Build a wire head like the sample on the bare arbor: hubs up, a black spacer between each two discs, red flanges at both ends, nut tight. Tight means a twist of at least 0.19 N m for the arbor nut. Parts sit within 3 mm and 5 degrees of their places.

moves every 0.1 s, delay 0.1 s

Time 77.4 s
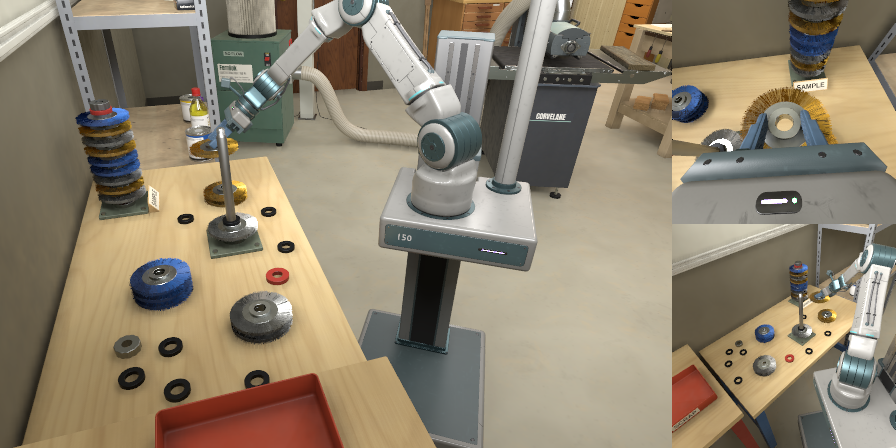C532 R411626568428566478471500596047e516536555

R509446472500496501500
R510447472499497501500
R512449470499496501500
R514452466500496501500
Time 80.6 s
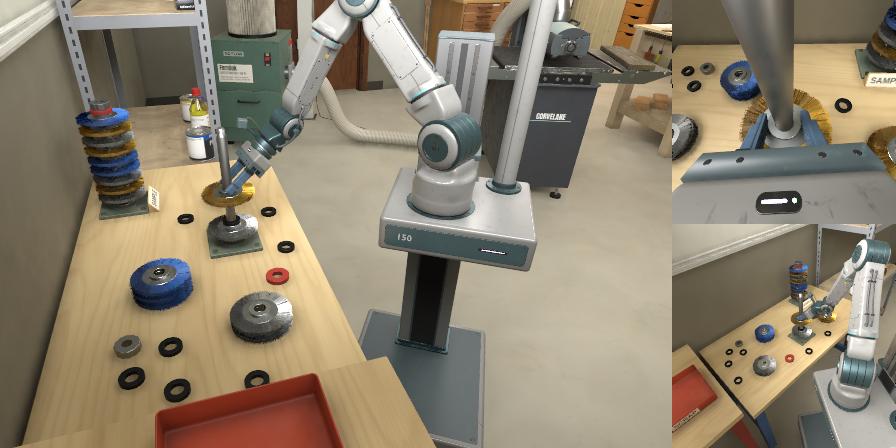C532 R429644524432564465455500589047e515530546

R500534500e479525510
R501528500e483521507
R501520500
R500514500500500500523
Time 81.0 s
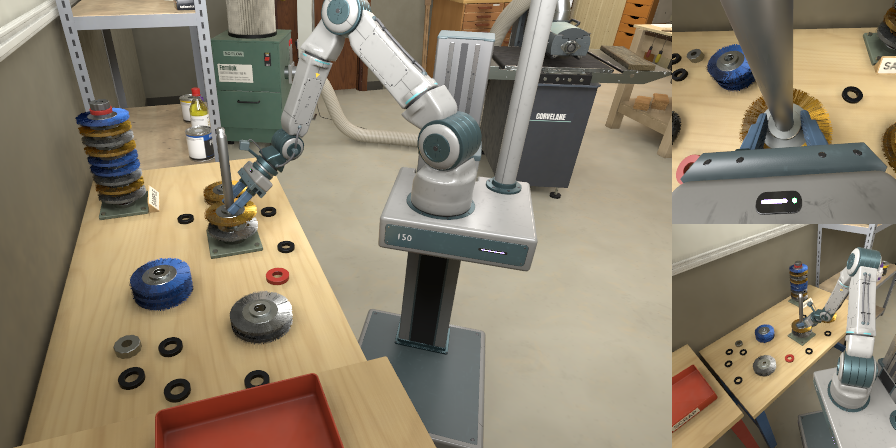C532 R429658523432564465454500589047e506540549

R500506500
hold
hold
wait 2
R506499503
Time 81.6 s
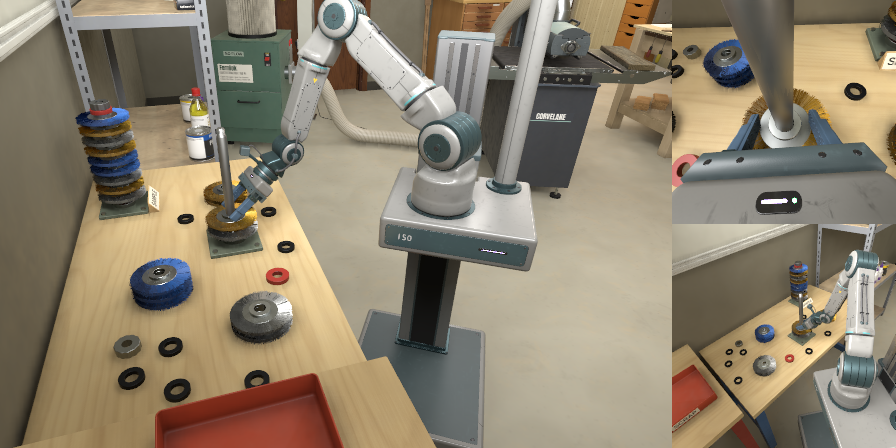C532 R428660523432564465454500589070e504543550

R513496506500501500500
R527491509
R539488508500501501500
R549490503500501501500e523481502
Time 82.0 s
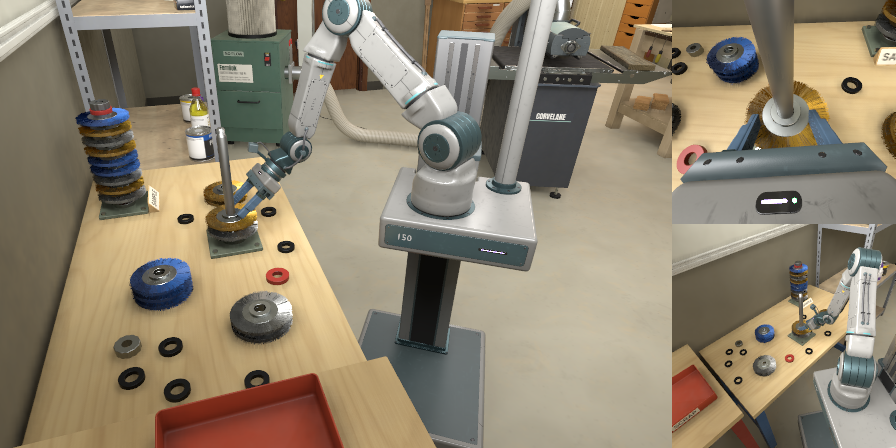C532 R436658526431564465455500589070e506540550

R551495496e519486502
R548509488500499500500
R542523482500497499500
R533535479500496499500
